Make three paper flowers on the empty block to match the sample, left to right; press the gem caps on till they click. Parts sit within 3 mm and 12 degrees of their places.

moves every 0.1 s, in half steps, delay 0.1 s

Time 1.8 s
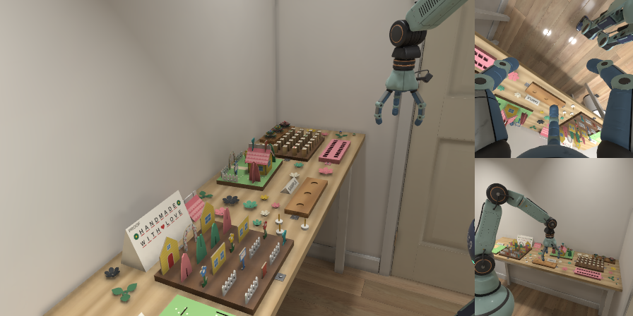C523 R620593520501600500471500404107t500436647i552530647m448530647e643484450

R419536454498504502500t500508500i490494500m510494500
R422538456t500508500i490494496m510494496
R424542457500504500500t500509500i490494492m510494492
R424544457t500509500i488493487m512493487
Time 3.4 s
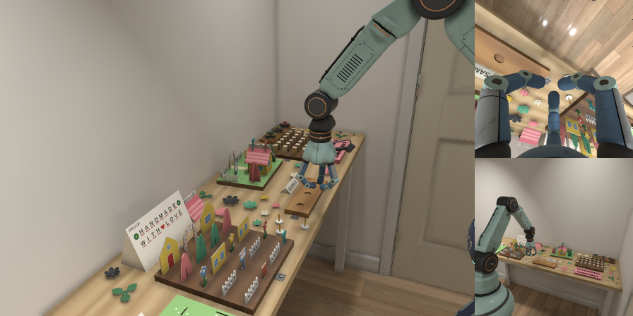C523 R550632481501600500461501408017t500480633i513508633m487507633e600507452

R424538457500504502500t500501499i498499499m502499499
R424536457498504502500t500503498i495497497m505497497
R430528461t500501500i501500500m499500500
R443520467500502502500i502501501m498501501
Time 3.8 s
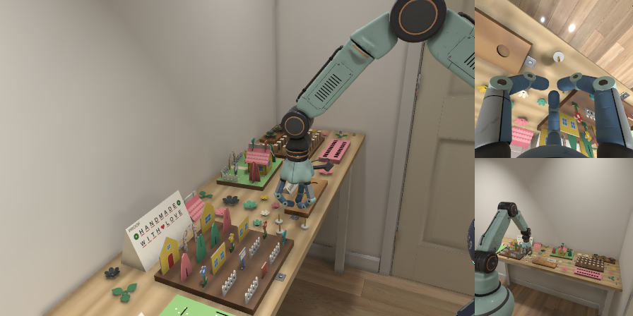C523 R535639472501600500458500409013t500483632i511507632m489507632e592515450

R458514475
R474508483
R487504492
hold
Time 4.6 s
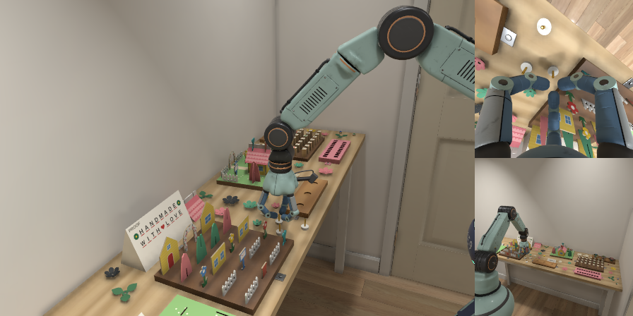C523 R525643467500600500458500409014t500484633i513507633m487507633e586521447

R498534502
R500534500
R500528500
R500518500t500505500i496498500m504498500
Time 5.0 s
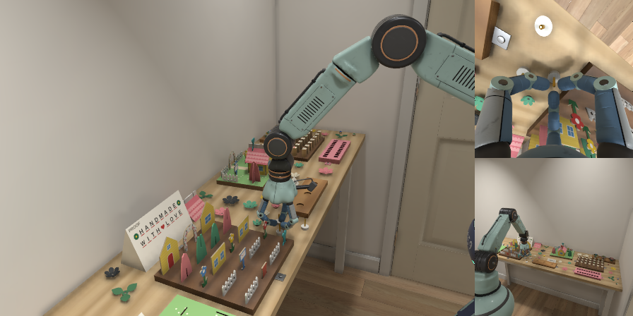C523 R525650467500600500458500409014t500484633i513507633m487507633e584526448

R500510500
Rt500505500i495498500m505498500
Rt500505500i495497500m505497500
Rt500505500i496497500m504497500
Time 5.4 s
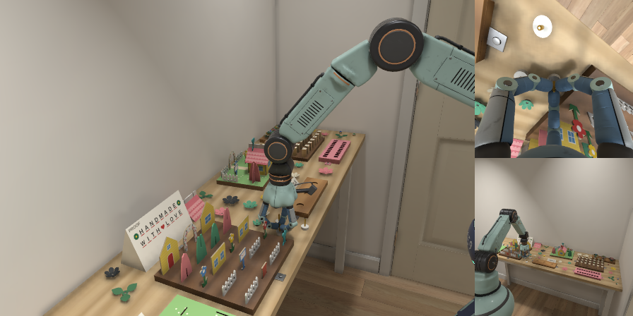C523 R525652467500600500458500409005t500490633i509505633m491505633e583527449

Rt500505500i495497500m505497500
Rt500501498i497499497m503499497
R500500500t500502497i496498496m504498496
R500492500
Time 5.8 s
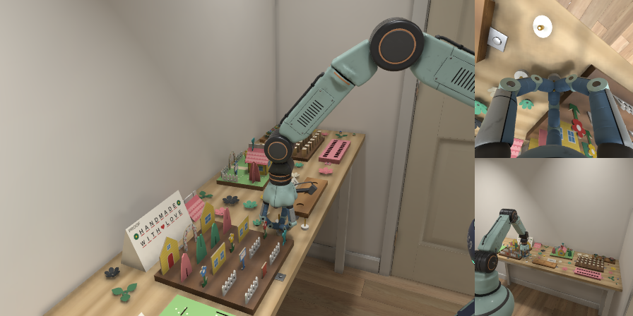C523 R525652467500600500458500409001t500492633i507504633m493504633e583527449

R500478502t500502498i497498497m503498497
R503462510500502500500
R509452519
R515454538
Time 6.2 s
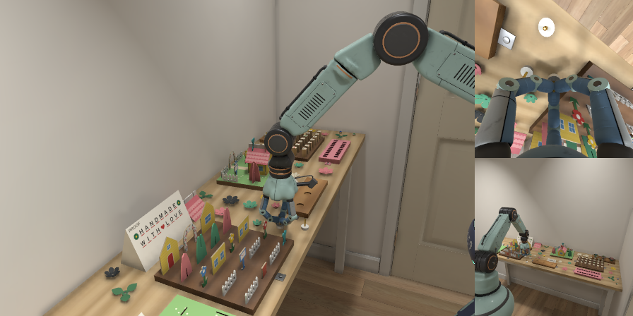C523 R525646468500600500457500410001t500492632i507504632m493504632e585524449

R524466557500502500500
R530482579
R534496590500502500500
R531508587
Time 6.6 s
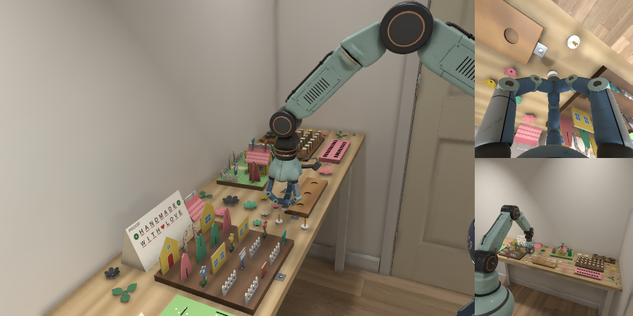C523 R531640482499600500456500410001t500492632i507504632m493504632e590519454

R527514571500502500500
R521514552
R514508532
R506504517
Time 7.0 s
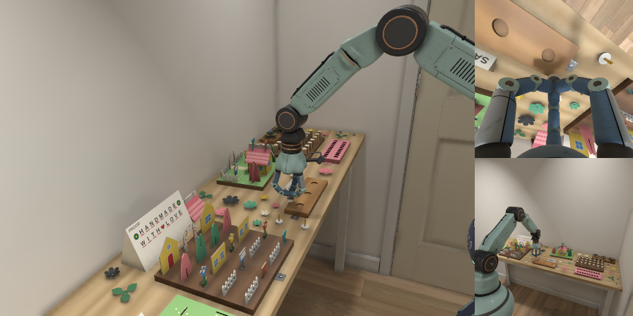C523 R536642496499600499455499411001t500492632i507504632m493504632e592522462

hold
hold
hold
R510502501
R522504501
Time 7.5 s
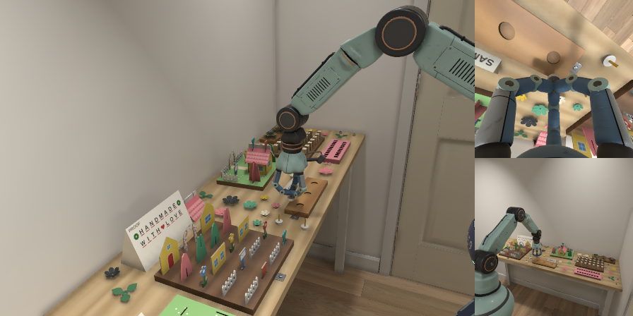C523 R537643498499600500455500411001t500492632i507504632m493504632e592522463

R529508502498500502500
R531510504
R523516503
R512518502
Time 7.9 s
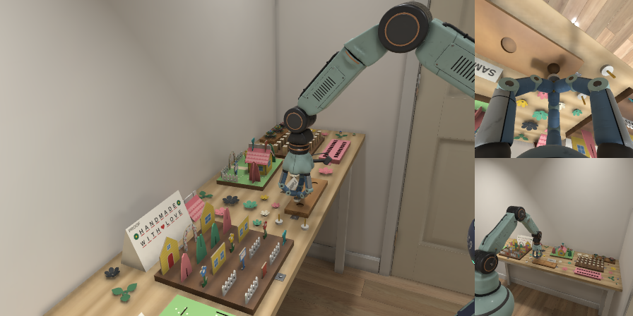C523 R543645498498600499455498411001t500492632i507504632m493504632e595520465

R506518501
R502514500
R500512500
R500510500t500501499i498499498m502499498
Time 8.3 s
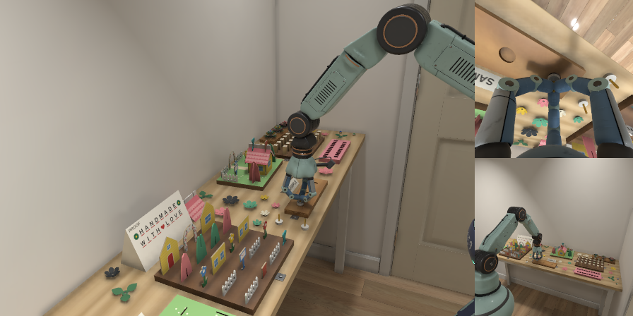C523 R544648498498600499455498411001t500492632i507504632m493504632e594521465

R500506500i499500500m501500500
Rt500499500i501501500m499501500
Rt500497500i503502500m497502500
Rt500495500i504502500m496502500
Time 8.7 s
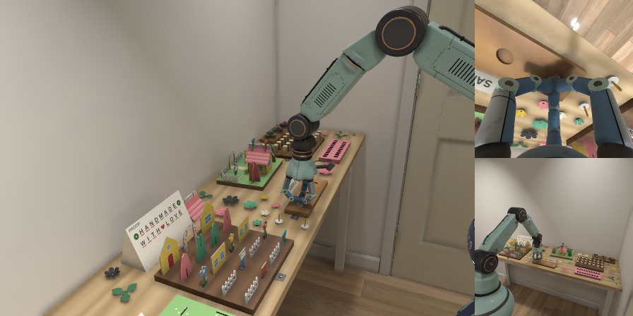C523 R544649498498600499455498411002t500491632i508505633m492505633e594522466

Rt500494500i505502500m495503500
Rt500496500m497502500
Ri502501500m498501500
hold
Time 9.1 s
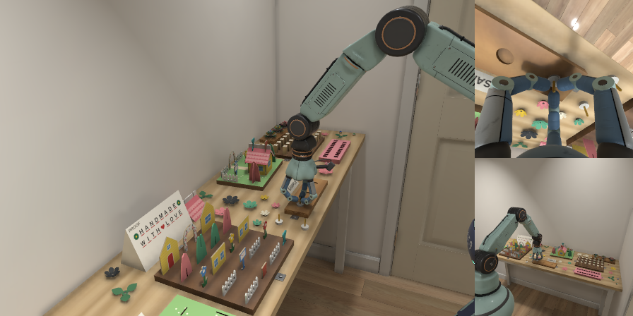C523 R544649498498600499455498411013t500485632i512507632m488507632e594522465

hold
R500488500t500500501
R500476498t500497501i503502500m497502500
R497464490500498500500
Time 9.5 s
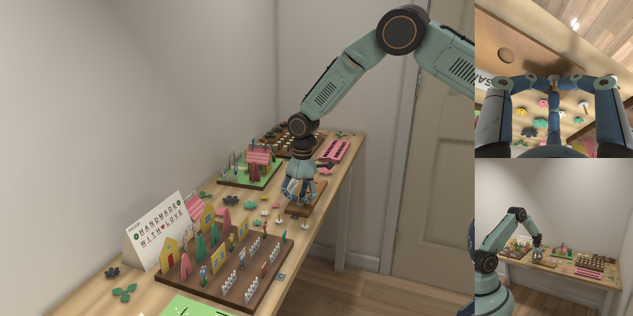C523 R544648498498600499455498411014t500485633i513507632m487508632e594522465

R493456479500492500500
R488450455500484498500
R481446434500480498500
R476446420500476500500
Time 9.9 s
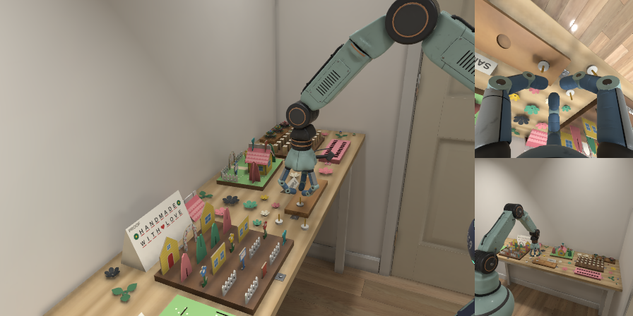C523 R542638491499600499462499407020t500482633i516509633m484509633e596515461

R472448411500474500500
R469452403500472498500
R471460401500474498500
R474476409500476500500
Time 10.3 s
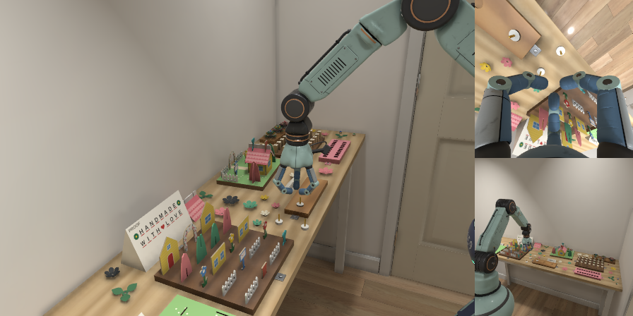C523 R536627471500600500481500402021t500482633i516509633m484509633e598508449

R476488420500480500500
R480496440500484498500
R487500461500490500500
R496502482498496500500
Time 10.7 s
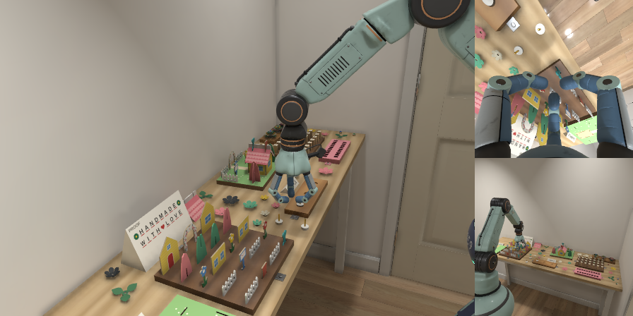C523 R531624456500600500495500400021t500482633i516509633m484509633e597506441

hold
R500502500
R500502500500500500500
R500500500
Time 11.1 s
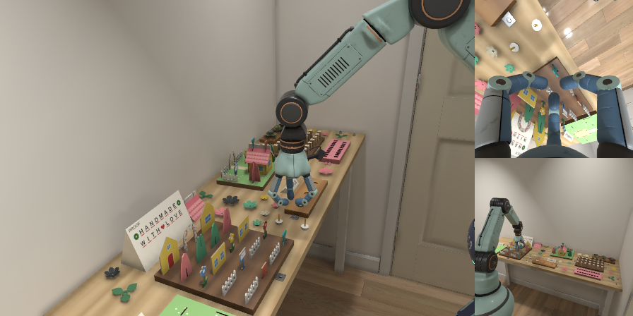C523 R531624454500600500496500400021t500482633i516509633m484509633e596507440

B506502497
B517504492
B530507486
B541509481
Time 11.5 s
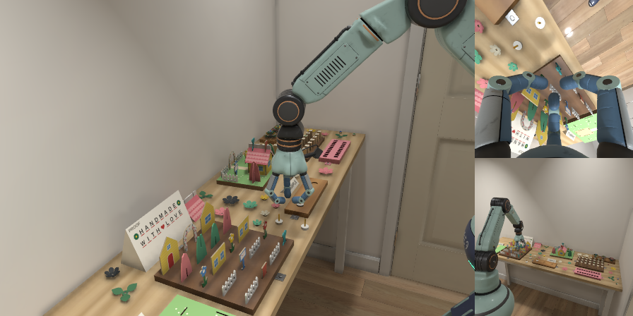C523 R527624456500600500495500400021t500482633i516509633m484509633e593507440

B550511477
B557513474
B561514472
B562514472
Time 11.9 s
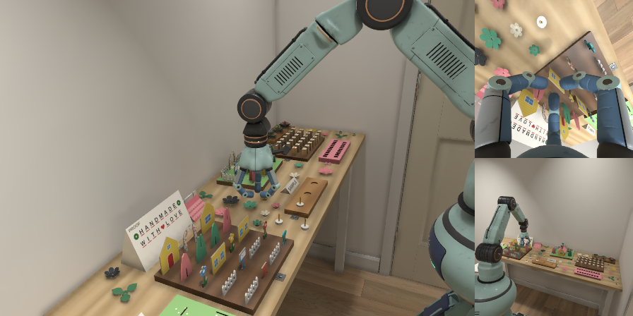C523 R506624467500600500487500401021t500482633i516509633m484509633e573506446

B561513472
B558513473
B552512476
B544510480
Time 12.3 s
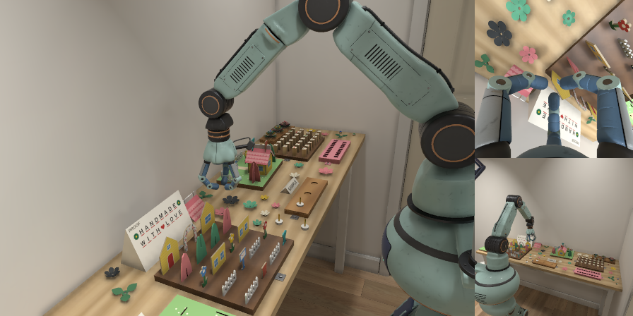C523 R483625482500600500479500402021t500482633i516509633m484509633e548506455

B533507484
B521505489
B509502495
hold
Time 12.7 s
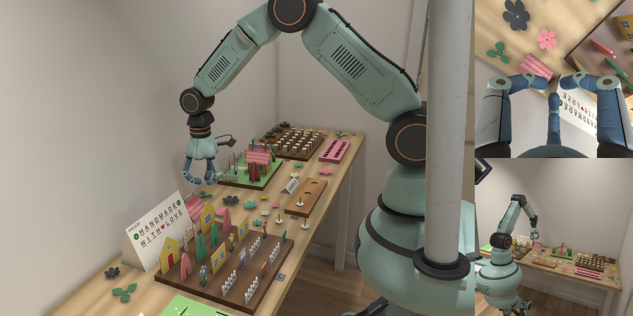C523 R472625490500600499475500403021t500482633i516509633m484509633e534507461

hold
hold
hold
hold
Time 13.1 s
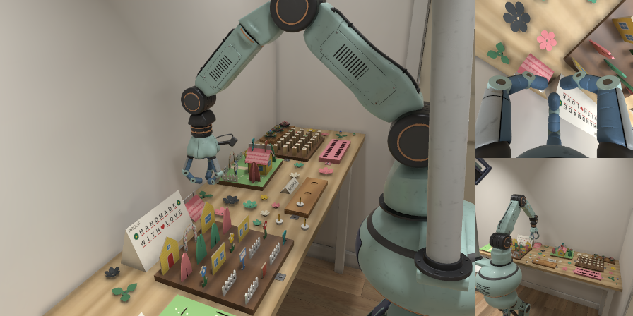C523 R473624490500600500475500403021t500482633i516509633m484509633e534507461

hold
hold
R492500487500498500500
R484500472500494500500
R473498451500490500500
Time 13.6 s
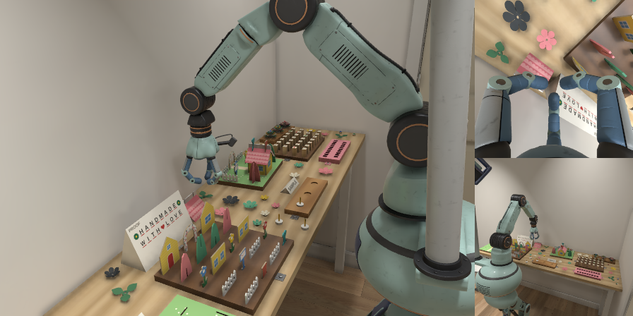C523 R472624489500600500475500403021t500482633i516509633m484509633e533507461

R461498432500488500500
R453498417500484500500
R448496408500482500500
R445496404500482500500
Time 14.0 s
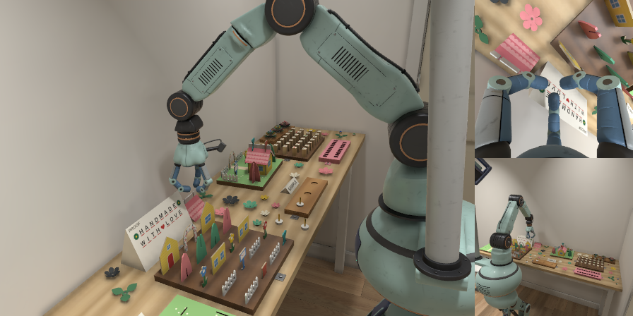C523 R464624475500600500485500401021t500482633i516509633m484509633e529508455

R445498404500480500500
R445500404498480502500
R445502404498482502500
R447506404500482500500
